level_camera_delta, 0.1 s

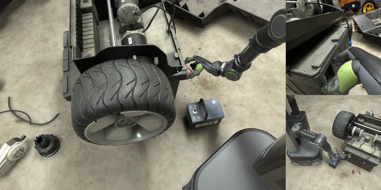R 106 858 580, -83 53 -18, -21 0 98, 59, tips 15 11 113, 25 84 113, 7 88 114, -12 46 63, -26 44 57. Camera 1119, -9 88 47, 99 10 0

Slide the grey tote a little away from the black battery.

R525487498500500500498t506502500i500504499m500499500r500500501l500500501
